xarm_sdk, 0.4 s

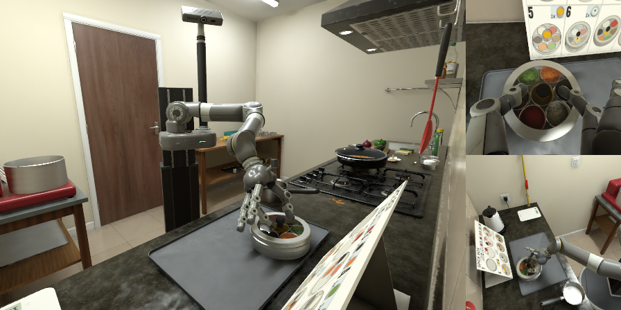R 766 183 85, 69 16 -71, 25 -97 2, 60, tips 0 -43 176, 30 125 157, 0 40 178, -30 125 157. Camera 1299 -174 419, -91 35 -22, 36 93 0
arm.set_servo_cartesian([766.1, 182.8, 85.4, 178.1, -45.1, 16.0])
arm.set_gripper_position(334)
arm.move_thumb(0.0, -43.3, 176.2)
arm.move_index(30.3, 124.5, 157.0)
arm.move_middle(0.0, 39.8, 178.1)
arm.move_ring(-30.3, 124.6, 157.0)

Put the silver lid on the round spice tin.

arm.set_servo_cartesian([738.8, 175.0, 143.8, 178.1, -45.1, 16.1])
arm.set_gripper_position(451)
arm.move_thumb(0.0, -53.3, 176.2)
arm.move_index(30.3, 124.7, 156.9)
arm.move_middle(0.0, 51.0, 178.0)
arm.move_ring(-30.3, 124.8, 156.8)
